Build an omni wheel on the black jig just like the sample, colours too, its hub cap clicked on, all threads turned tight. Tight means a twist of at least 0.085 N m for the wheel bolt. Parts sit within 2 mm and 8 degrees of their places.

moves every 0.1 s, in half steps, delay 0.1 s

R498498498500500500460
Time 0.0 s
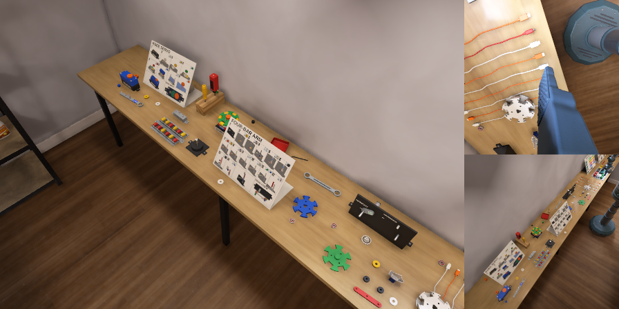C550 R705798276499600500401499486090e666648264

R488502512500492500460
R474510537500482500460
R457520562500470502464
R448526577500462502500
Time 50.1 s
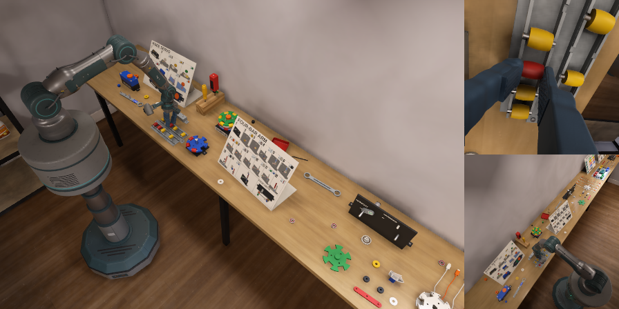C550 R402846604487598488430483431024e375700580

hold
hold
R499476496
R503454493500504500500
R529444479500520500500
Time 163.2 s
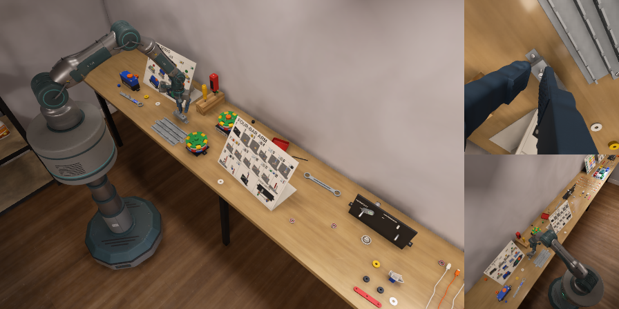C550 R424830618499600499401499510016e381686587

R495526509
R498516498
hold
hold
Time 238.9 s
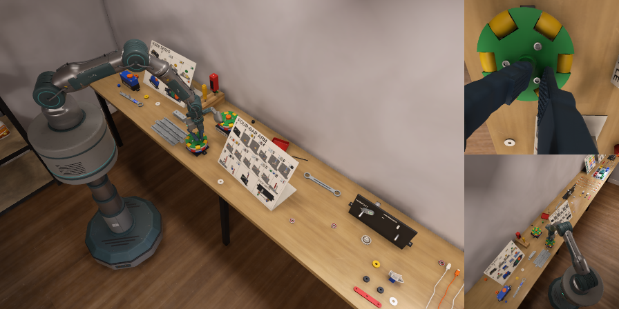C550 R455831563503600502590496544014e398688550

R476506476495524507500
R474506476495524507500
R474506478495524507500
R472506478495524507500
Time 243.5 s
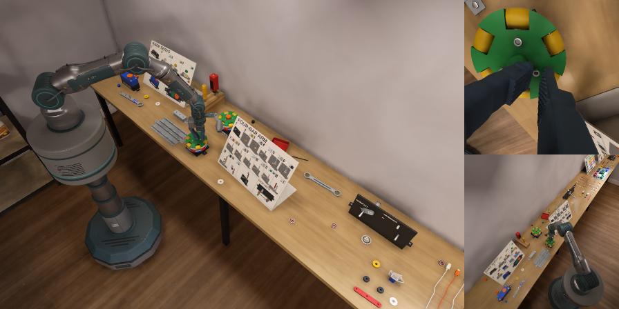C550 R457831561500600500600500502013e399691549

R488504512502444500500
R481504507500464500500
R477500496500486500500
R475500486
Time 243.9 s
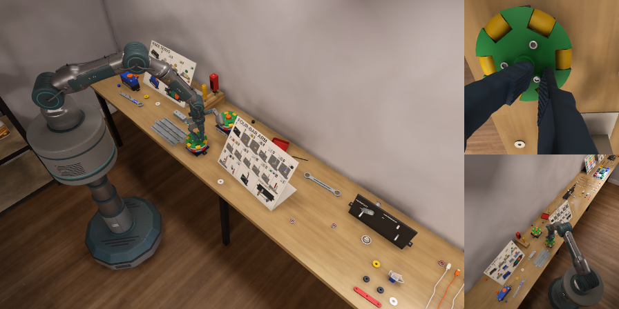C550 R456832562500600500593500538013e399691551

R472502478
R474502476499510504500
R474504476499518504500
R474504476499524506500
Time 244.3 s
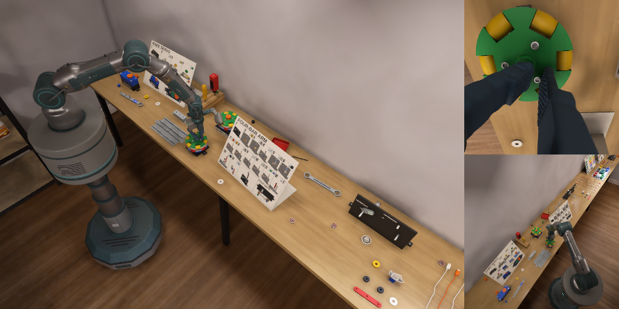C550 R456832562502600501593497538013e399689550

R472504478497524507500
R472506478497526509500
R470506478495526509500
R470506478495524509500
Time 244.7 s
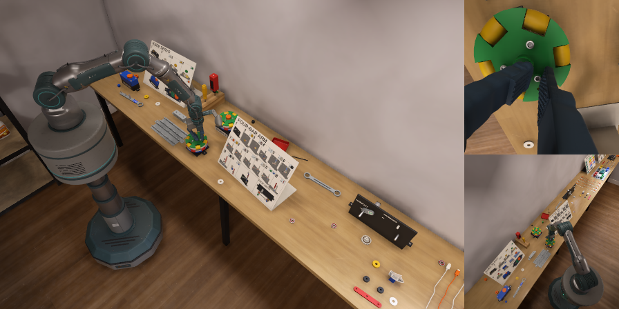C550 R456831562503600502597496524013e399688549

R469506481495524509500
R467506483497524509500
R467506483497524509500
R467506483497524509500
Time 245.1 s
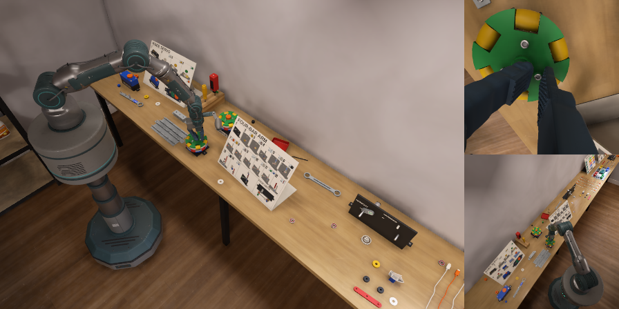C550 R456831561504600502600496508013e398688549

R465506483498524511500
R465506485498524511500
R465506485498524511500
R463506486498524511500
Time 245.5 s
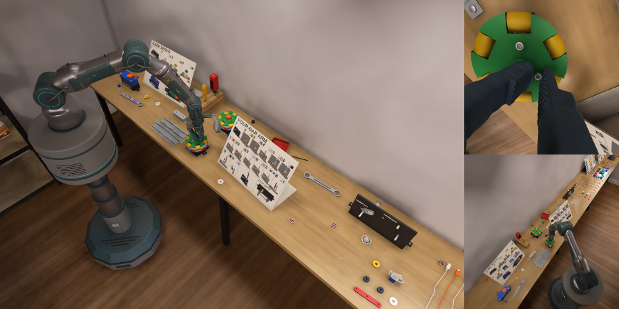C550 R456831561504600502600496493013e398688549

R464506488498524511500
R464506488498524511500
R462506490498522511500
R462506490498516511500
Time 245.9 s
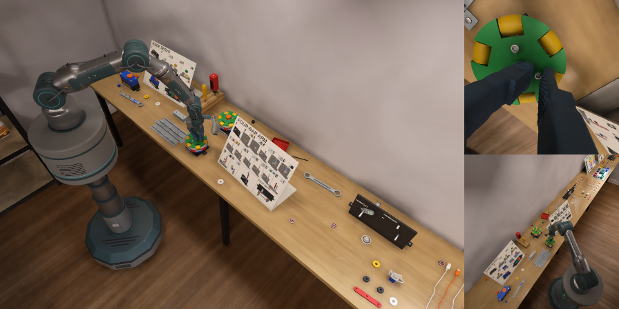C550 R456831561505600502597496478013e398688549

hold
hold
R502506498499500504500
R500502498
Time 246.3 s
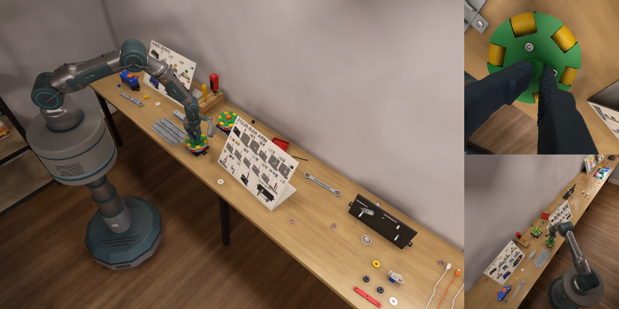C550 R452832559502600501596499472013e398688549

R500492498
R500480500
R500480500
R502488498
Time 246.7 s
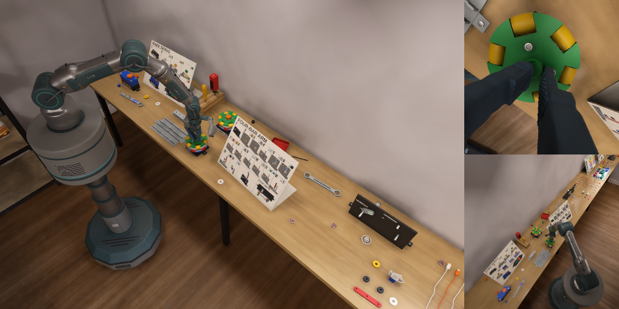C550 R452830559500600501596500472013e398687549

R515496495
R531498493
R525504494
R510510496
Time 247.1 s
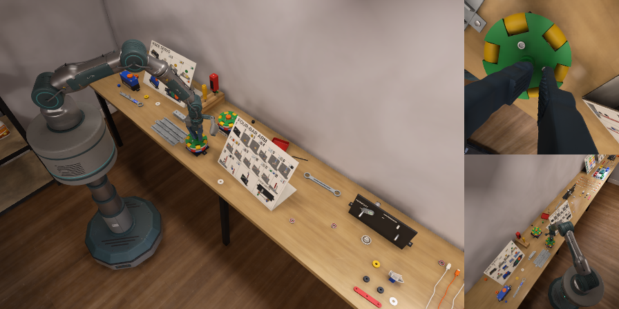C550 R455829559500600501596500472013e399688548

hold
hold
hold
R498498498
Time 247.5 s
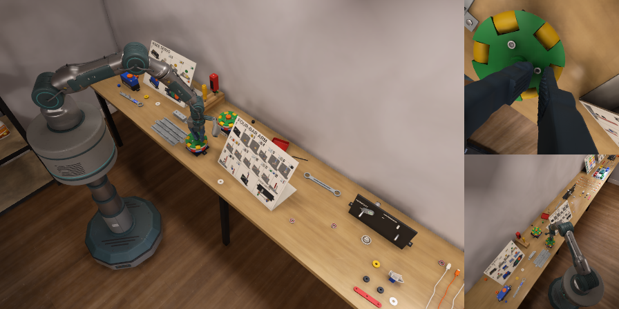C550 R457831559500600501596500472013e399690548

R498498498500500500503
hold
hold
R498498498500500500496
hold
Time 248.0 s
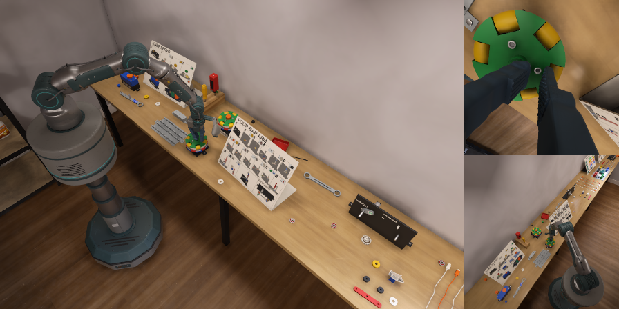C550 R457831559500600500596500472016e399690548

hold
hold
hold
R500496500500496500500
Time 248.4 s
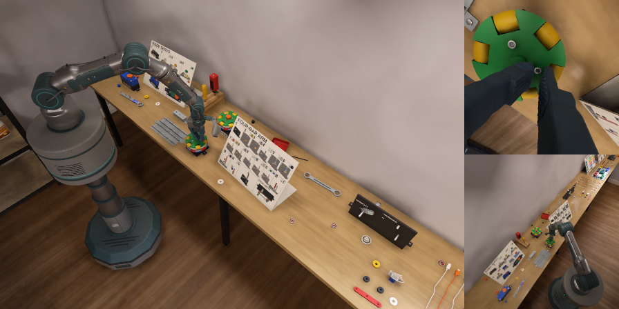C550 R457831559500600500596500472012e399690548

R501496506500476500500
R504498510498454500500
R502498510498442500500
R499498506500440500500
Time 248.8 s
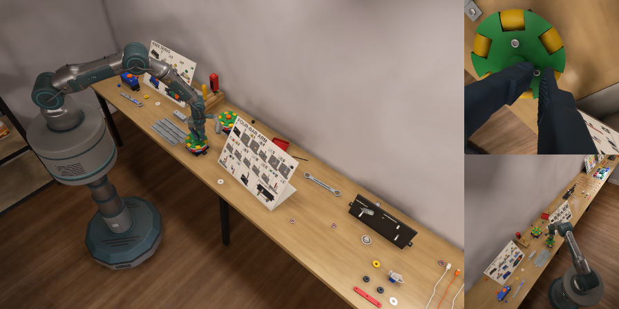C550 R457831560500600500600500493012e399691549

R493502509500440500500
R488504512500444500500
R479504507500462500500
R477500496
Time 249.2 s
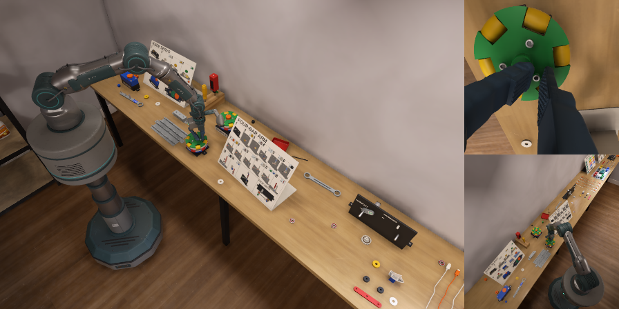C550 R456832562499600499594501533012e399692551

R477500485
R474502478500504502500
R474502476500510502500
R474504476499518504500
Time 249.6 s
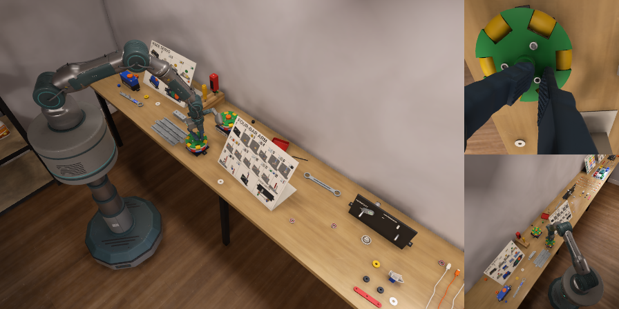C550 R456832562502600500593498535011e399689551

R474504476499524506500
R472504476497526509500
R472506478497524509500
R471506480495524509500
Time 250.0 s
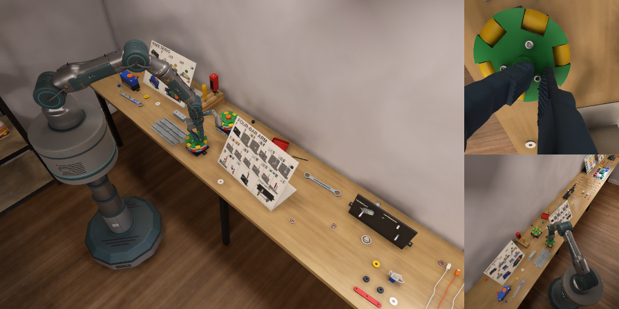C550 R456831562503600502597497522012e399688549

R469506481495524509500
R469506483497526509500
R469506483497524509500
R467506483497524509500
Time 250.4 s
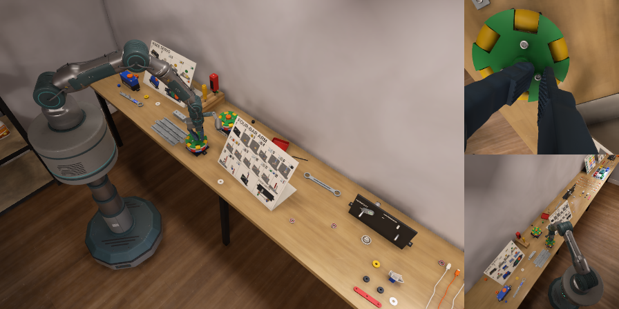C550 R456831561504600502600496507012e399688549

R467506485497524509500
R465506485497524509500
R465506485496524511500
R466506487496524511500
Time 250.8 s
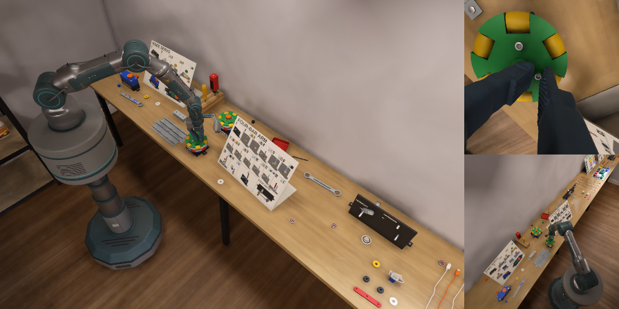C550 R456831561505600502600496492012e398688549

R464506488498524511500
R464506488498524511500
R464506490498524511500
R462508492498522511500
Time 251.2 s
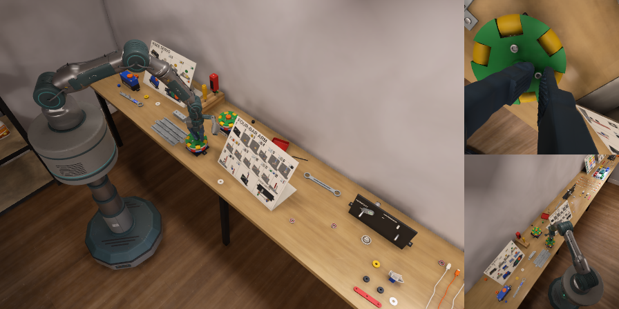C550 R456831560504600501597496476012e398688549

hold
R462508492498506511500
hold
hold
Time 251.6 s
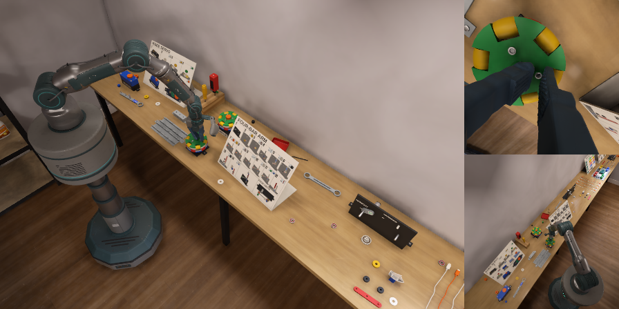C550 R456831560505600500595496469012e398688549

R479506493
R491502493
R496498490
R500496488
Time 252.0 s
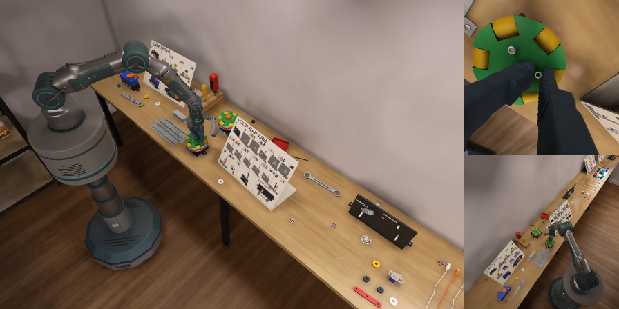C550 R456831560502600500595498469012e399689549

R500494490
hold
hold
hold
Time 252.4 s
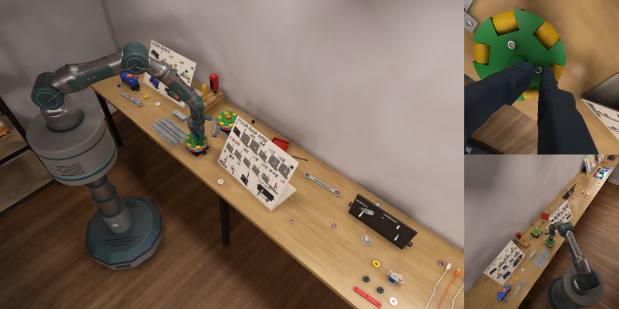C550 R457831559500600500595500469012e399690549

hold
R498498498
R498484498
R498460498
R493448507504480497527
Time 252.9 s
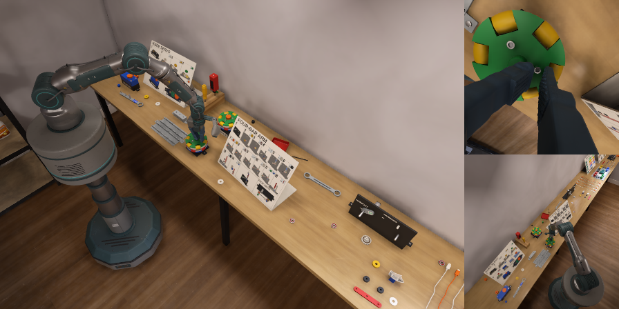C550 R457830559500600499595500469012e399690548

R483456523506446497500
R477470534508422497500
R477476536508416497500
R477480532508420499500
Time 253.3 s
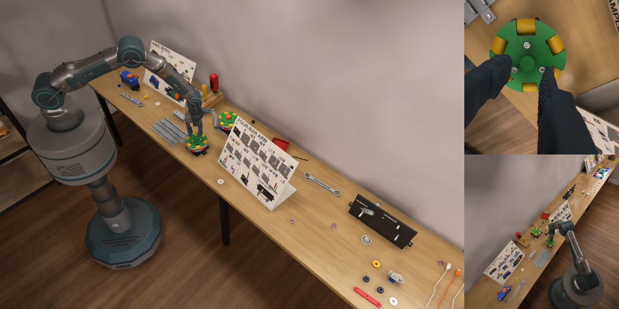C550 R454822563501600503600499500039e396682549

R477480530510424500500
R477480530510424500500
R477478530511424502500
R477478530509424503500
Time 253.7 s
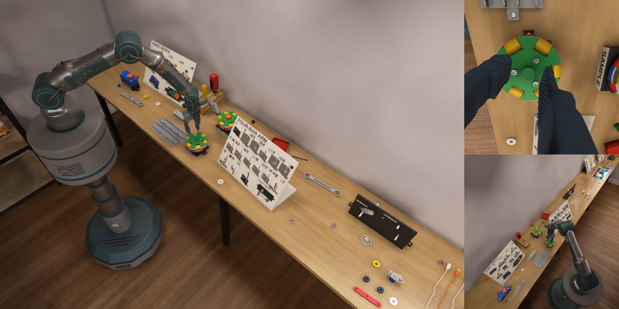C550 R450818569498600509585497552039e394678551

R477478530509424505500
R475480530507424505500
R476480528507424507500
R476480528505424507500
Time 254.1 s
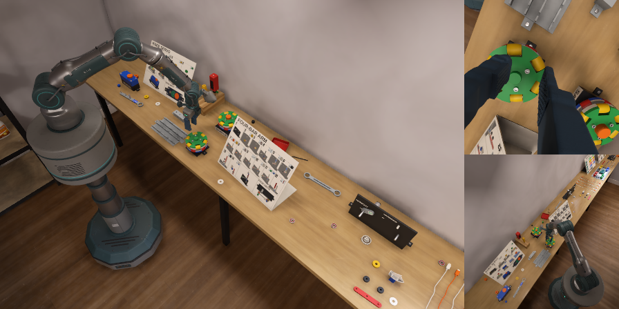C550 R445814576490599511546494589039e393677554

R476480528505424507500
R474480527504424510500
R474478527504424510500
R476478526502424510500
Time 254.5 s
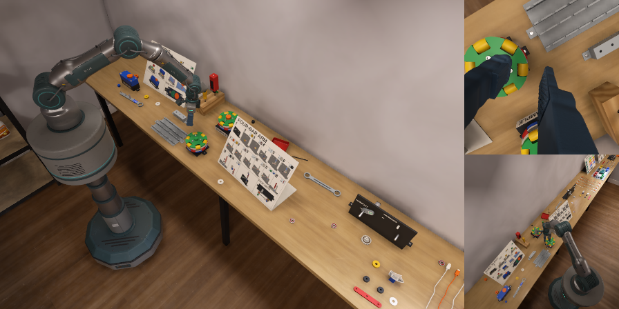C550 R441811582480598506494492600039e392677558

R476478524501424508500
R478480524499424508500
R478480524497424509500
R478480524495426509500
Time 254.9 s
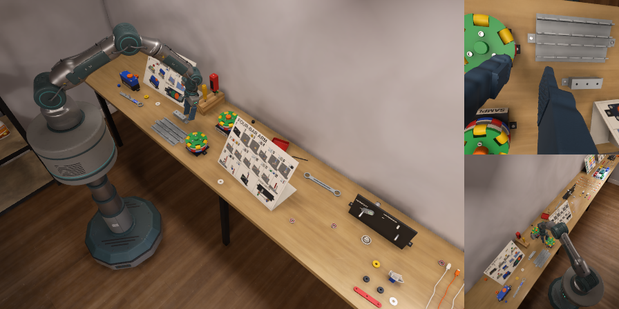C550 R436807587474596494444490582039e390678566

R478478524495426509500
R479478524493424507500
R479478524493424507500
R480478526493424505500
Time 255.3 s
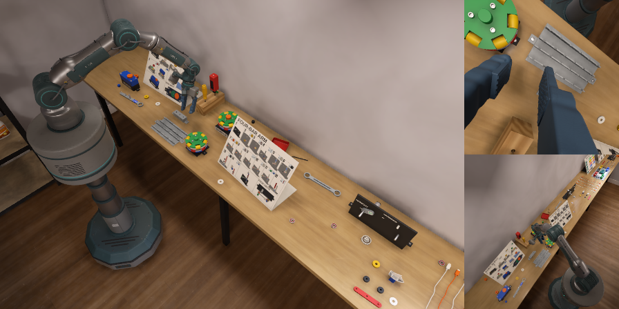C550 R432803592476594477410488542039e385677574

R482478525493426505500
R482478525492426503500
R484480525490424502500
R484478525490424500500
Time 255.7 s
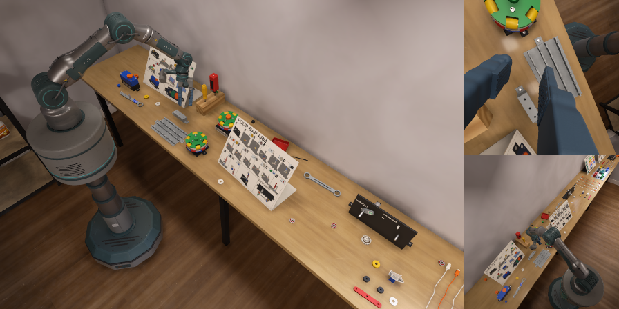C550 R429799598489592463402485491039e378674583

R484478527490424500500
R484478529492424499500
R484478529491424497500
R484478529493426495500
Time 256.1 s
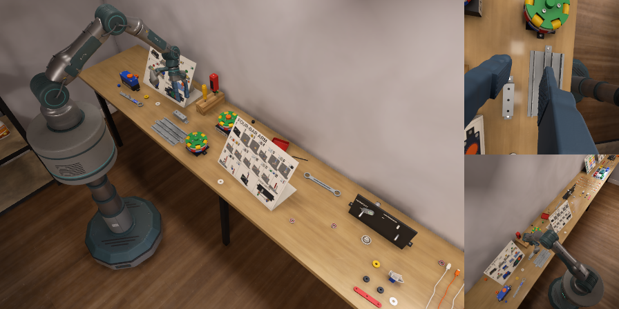C550 R426796604512590457421483442039e369667589

R485478531493426495500
R485480531493428495500
R484480529495432495500
R486482527497440494500
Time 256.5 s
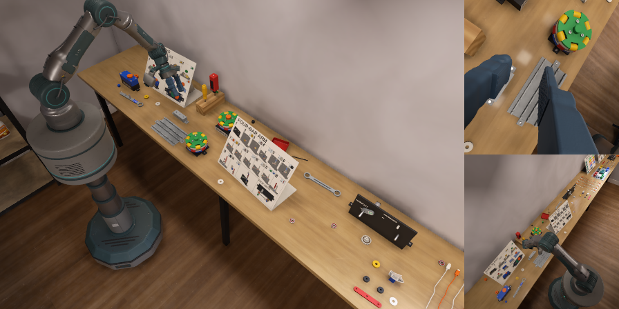C550 R423792611536587466460481410039e360660591

R487484522497448494500
R490488516497464496500
R493492507500482498500
hold
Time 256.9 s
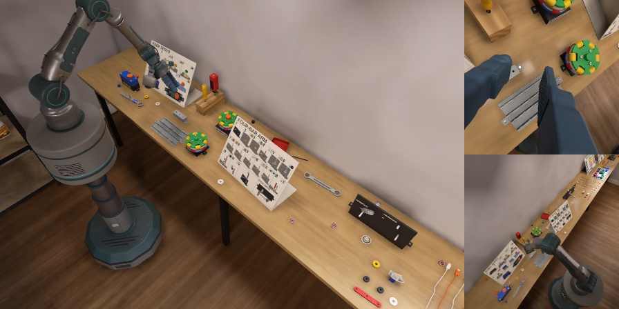C550 R421789616549585479495479402039e355654590

hold
hold
B502501500
B506504500
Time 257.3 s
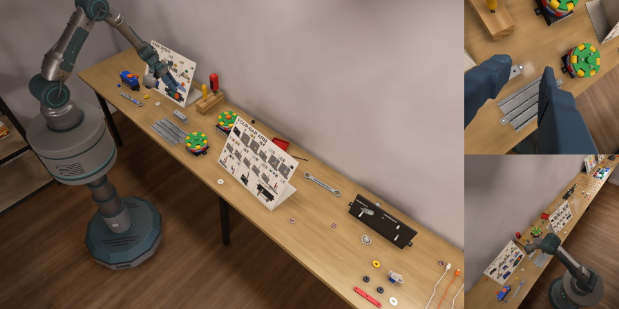C550 R421789616549585481497480402039e355654590

B513508500
B520512500
B527516500
B534520500
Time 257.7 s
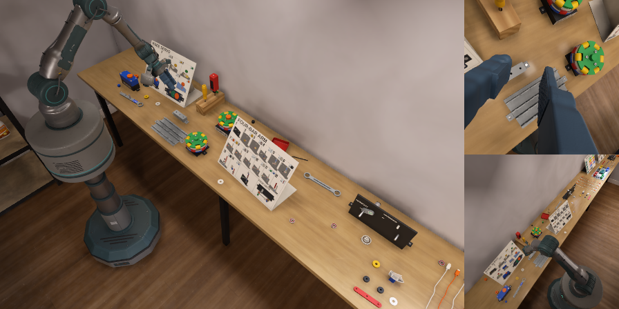C550 R417789621549585481497480402039e351654595

B540523500
B546526500
B551530500
B555533500
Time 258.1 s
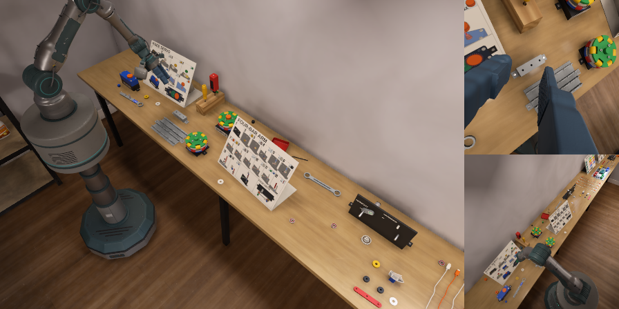C550 R405789637549585481497480402039e340654609

B559535500
B562536500
B564537500
B565538500
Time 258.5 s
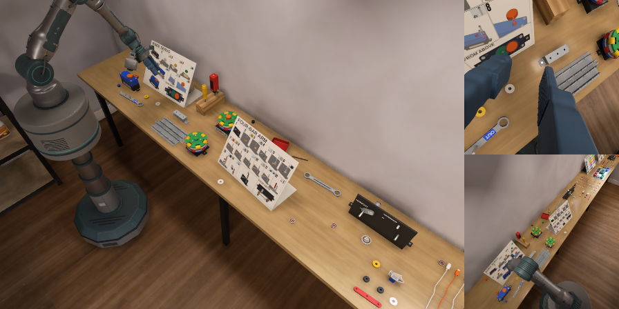C550 R387789659549585481497480402039e323654630

B566539500
B566539500
B565539500
B563537500
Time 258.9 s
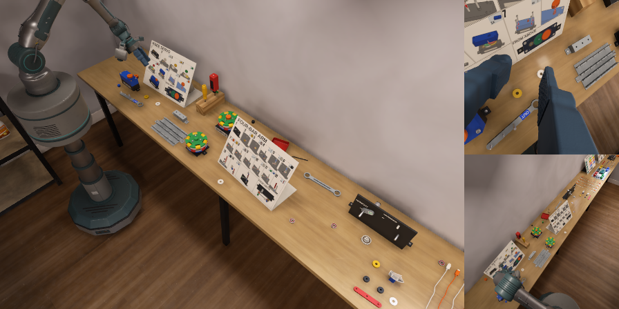C550 R368789683549585481497480402039e304654654

B561536500
B557533500
B553531500
B548528500
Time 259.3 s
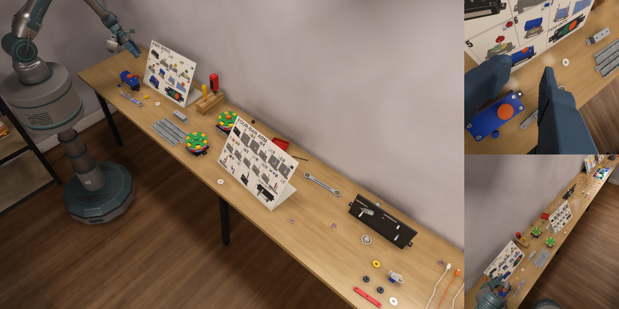C550 R351789705550585481497479402039e287654677

B543525500
B537522500
B530518500
B524514500
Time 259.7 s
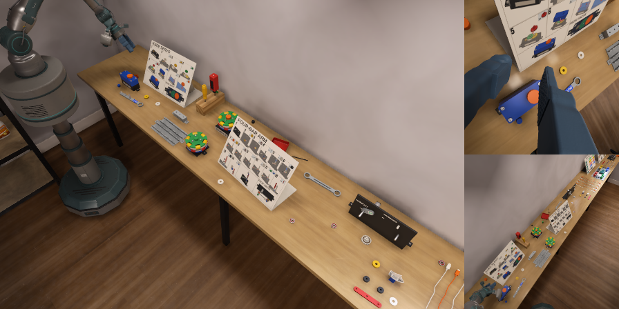C550 R338789720549585481497479402039e274654693

B517510500
B510506500
hold
hold
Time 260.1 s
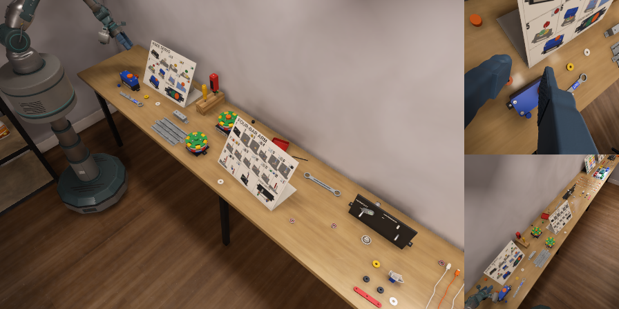C550 R334789726549585481497479402039e268654700

hold
hold
hold
R498500498
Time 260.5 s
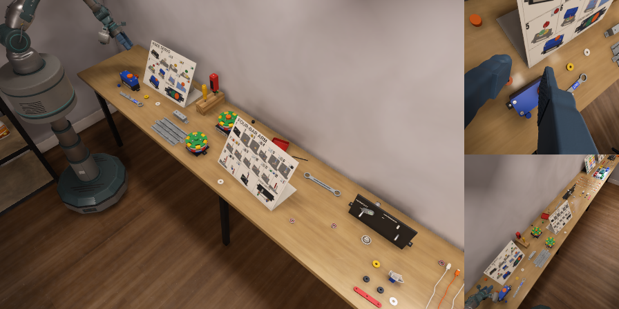C550 R334789726549585481497480402039e268654700

R499510496e502516502
R499526496e502534502
R497544496e503548504
R498554498e505556507
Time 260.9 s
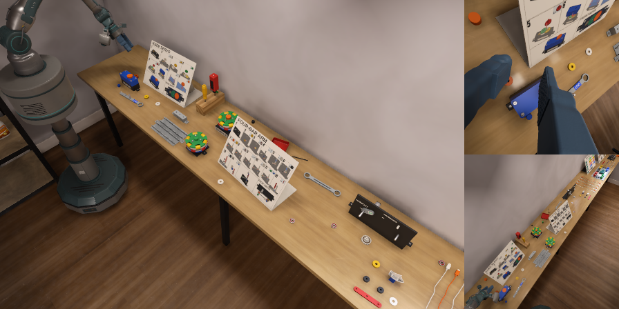C550 R334793726549585481497480402039e268656700

R498548498e503552506
R497544496e503548504
R497538496e500544502
R497540496e502546502
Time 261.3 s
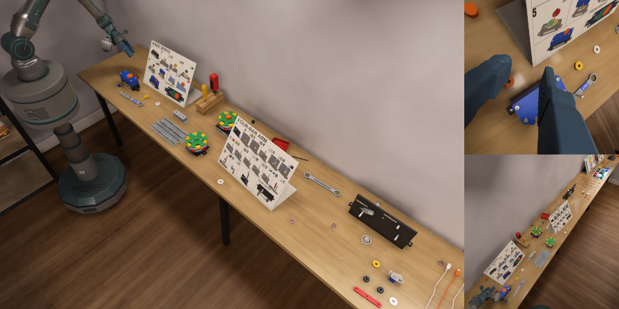C550 R334803726549585481497480402039e269666701

R498538498e500544500
R498538498e500546500
R498532498e498542498
R497522496e497532496
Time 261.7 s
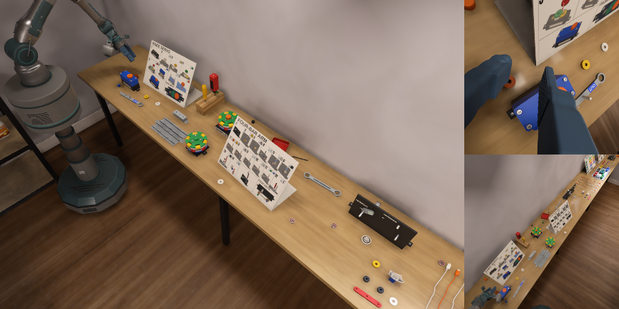C550 R334812726549585481497480402039e269675701

hold
hold
R500496498
hold
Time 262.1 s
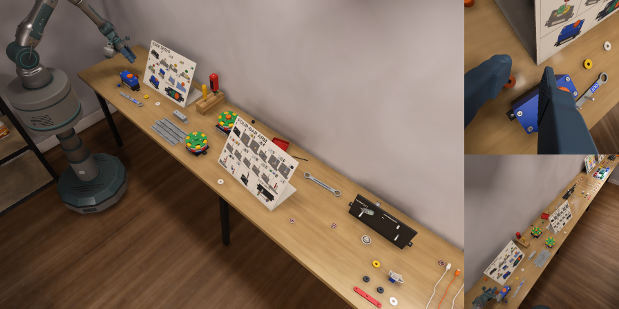C550 R334814726549585481497480402039e268679700

hold
R502508526
R505520558
R508532586
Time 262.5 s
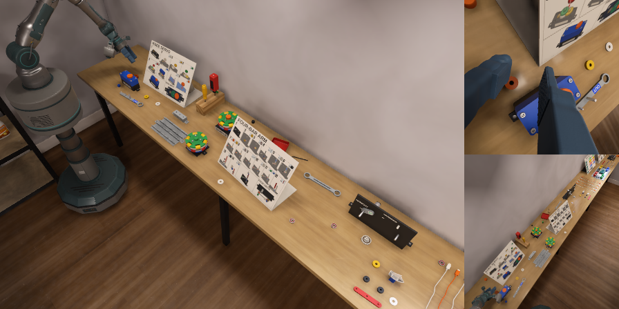C550 R335815729549585481497480402039e268680701

R513536595
R526540595
R539542589
R557544576
